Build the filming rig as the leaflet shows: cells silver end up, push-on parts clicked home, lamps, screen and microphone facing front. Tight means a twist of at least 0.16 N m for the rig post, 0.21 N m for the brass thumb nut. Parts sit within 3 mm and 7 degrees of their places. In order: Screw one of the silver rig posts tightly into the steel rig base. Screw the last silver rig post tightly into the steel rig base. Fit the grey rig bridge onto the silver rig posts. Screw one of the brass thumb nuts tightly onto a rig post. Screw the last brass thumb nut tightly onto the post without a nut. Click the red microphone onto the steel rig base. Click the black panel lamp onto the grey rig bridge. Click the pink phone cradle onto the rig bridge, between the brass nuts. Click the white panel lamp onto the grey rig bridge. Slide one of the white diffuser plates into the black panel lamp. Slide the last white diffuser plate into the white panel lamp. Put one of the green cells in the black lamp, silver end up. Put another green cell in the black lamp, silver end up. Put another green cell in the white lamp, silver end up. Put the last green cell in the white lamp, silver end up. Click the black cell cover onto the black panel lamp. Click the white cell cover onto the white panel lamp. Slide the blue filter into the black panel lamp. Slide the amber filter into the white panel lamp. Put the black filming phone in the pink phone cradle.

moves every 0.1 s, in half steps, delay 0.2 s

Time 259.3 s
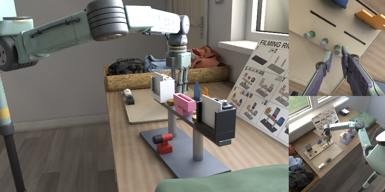C517 R533573501500600500563500423021e481503428

R503520501
R500524500
R500520500
R500512500
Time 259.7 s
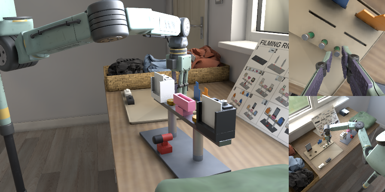C517 R534576501500600500564501423021e481505428

hold
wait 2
R500500500500500500479
hold
hold
